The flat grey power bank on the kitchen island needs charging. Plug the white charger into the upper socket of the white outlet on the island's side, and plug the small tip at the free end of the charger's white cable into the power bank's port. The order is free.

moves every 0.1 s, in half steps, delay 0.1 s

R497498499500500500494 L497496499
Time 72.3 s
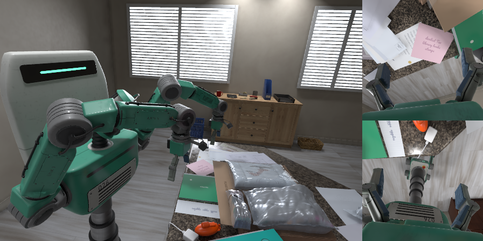C520 R499613422500600500458500409116e425551380 L553636541500600500458500409116e483551503

R496510498498502497500
R496528498495504491483
R496552498491506484500
R497572495488510479470
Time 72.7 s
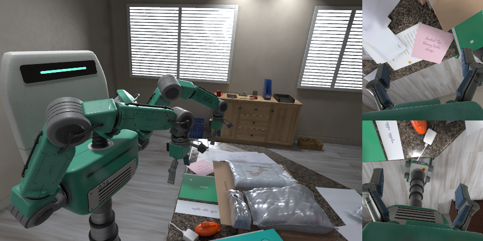C520 R499617422504600497456499410116e424550380 L553636541500600500458500409116e483551503

R499584494486512476500
R499590494485514474468e496494546
R499592494482514473500e509504541
R499592494484512472489e522512534
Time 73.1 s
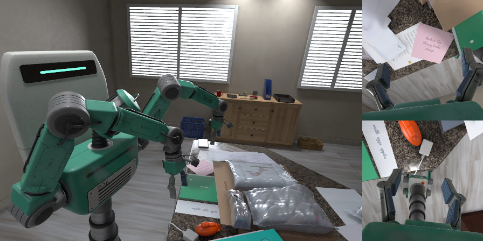C520 R499636421520597486448498415074e421548388 L553636541500600500458500409116e483551503

R499590494485512474500e527516540
R497586495486512476495e529518555
R496572498488510479500e526520554
R496552498491506484500e523518540
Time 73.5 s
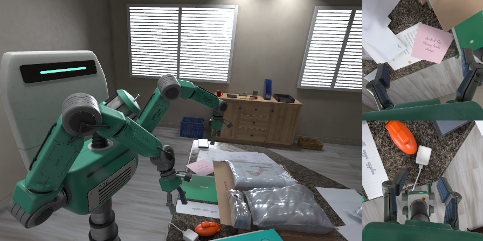C520 R499655420535590473440499420058e425551397 L553636541500600500458500409116e483551503

R498528497495504491500e517514522
R498510497e510508510
R496500498499500498500e505504501
hold
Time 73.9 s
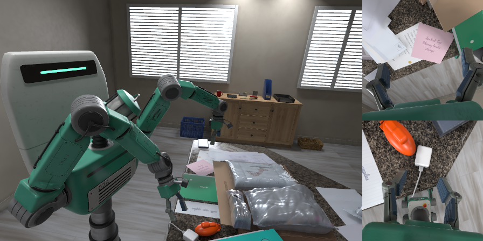C520 R500661420539587469438500421058e428553403 L553636541500600500458500409116e483551503

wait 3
R497496499
R495494499
hold
hold
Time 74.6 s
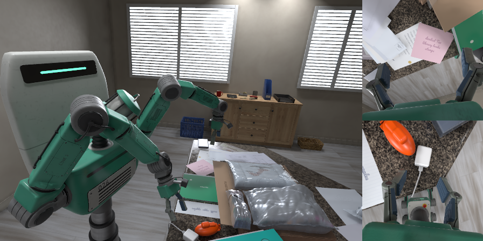C520 R499660420539587469438500421058e428553402 L553636541500600500458500409116e483551503

hold
R508518493500500500497e526516492
R514534488e545528481
R512530489e549530461
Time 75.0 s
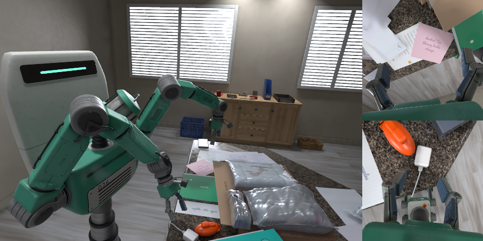C520 R500661419539587469439500421058e429554402 L553636541500600500458500409116e483551503

Re541526442
Re536526431
Re536532431
Re537538433
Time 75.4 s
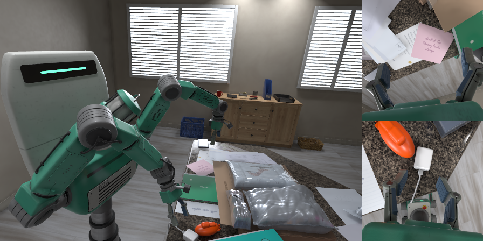C520 R502665418539587469439500421055e437559391 L553636541500600500458500409116e483551503

R502508496500500500496e539542443
R514532488e539542471
R522550483e536540495
R521550484e532534504
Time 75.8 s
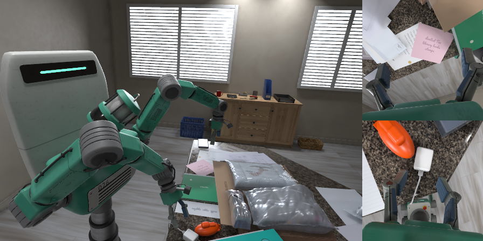C520 R503668417539587470439500421055e444566380 L553636541500600500458500409116e483551503

R515540487501500497500e525528504
R513532486e523528496
R509526488e523532487
R505514493
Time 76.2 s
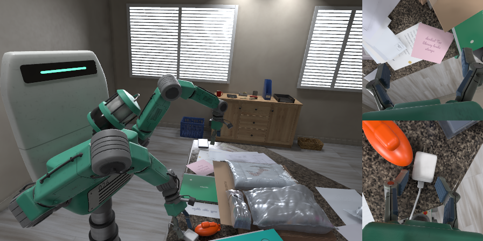C520 R507678414539587469438500421051e450572380 L553636541500600500458500409116e483551503

hold
hold
R496496500500500500460
R497496499500500500460
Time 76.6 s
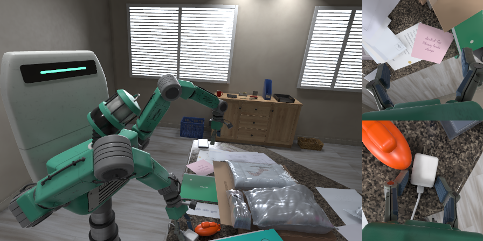C520 R508680413540587470438500421051e451575378 L553636541500600500458500409116e483551503

R497496499500500500460
R497496499500500500460
R497496499500500500490
R497498499500500500490
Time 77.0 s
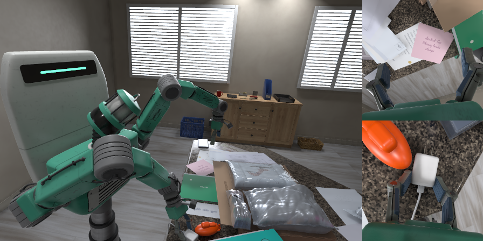C520 R508680413539587470438500421040e451575378 L553636541500600500458500409116e483551503

R497498499500500500490
hold
hold
hold
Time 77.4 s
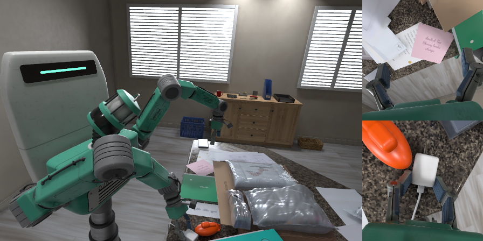C520 R508680413539587469438500421039e451575379 L553636541500600500458500409116e483551503

hold
hold
R490478503
R483458507
R473434513499502498500
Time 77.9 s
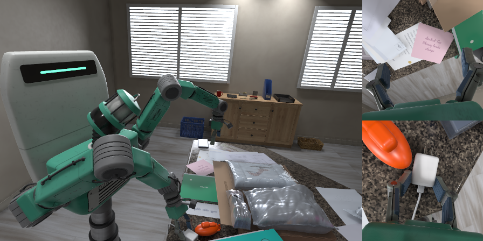C520 R508679413539587469438500421039e451574379 L553637541500600500458500409116e483551503

R463424516499504498500e465462499
R444434511495510496500e462460510
R428456502491518492500e464460530
R416478495487524489500e470464547
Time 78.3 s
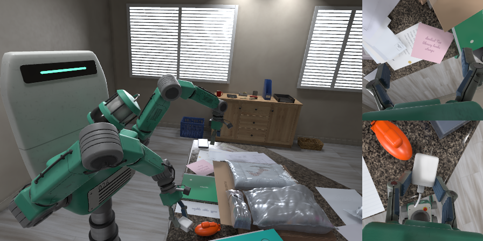C520 R501666416540586467436500423039e443565379 L553636541500600500458500409116e483551503

R415494489484528488500e477472557
R416502486486528487500e481480559
R423502486487526489500e485486555
R437502487489522493500e491492544
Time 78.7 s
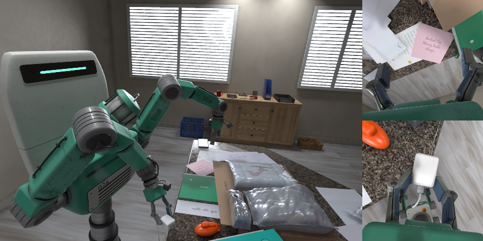C520 R484663414540578452423500436039e436558389 L553636541500600500458500409116e483551503

R456502491492516493500e494498533
R476500495
R489498497
hold
